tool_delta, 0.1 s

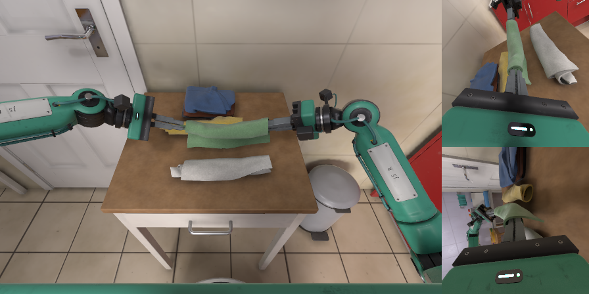R 129 414 420, -87 41 26, 45 88 12, 2. L -115 412 420, 90 41 15, -15 61 -78, 2. Base. Head 0 50. Camera 1306, 0 77 64, 100 0 0

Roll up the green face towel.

R500494497501504494498 L504498497504502519498 B500500500
